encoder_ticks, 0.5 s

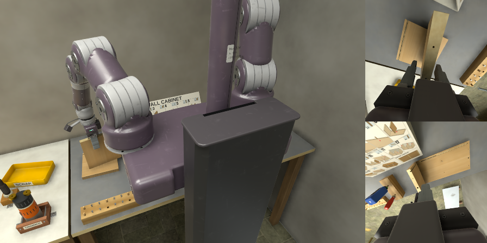R joints 15 15 49 94 0 23 -3, 383 -275 1123, -1 0 -100, -20 -98 0, 0. L joints 15 63 41 43 0 34 -97, 509 311 956, -1 0 -100, -99 -14 1, 48. Torso joints 966. Base. Camera -429 237 1659, 76 -31 -57, -39 -92 -2
2218,2214,2604,3116,2047,2312,2009,0,2222,2767,2514,2533,2049,2429,944,48,966,0,0,2048

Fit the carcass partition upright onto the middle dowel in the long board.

2218,2214,2603,3116,2047,2312,2010,0,2222,2788,2508,2521,2049,2424,947,48,966,0,0,2048
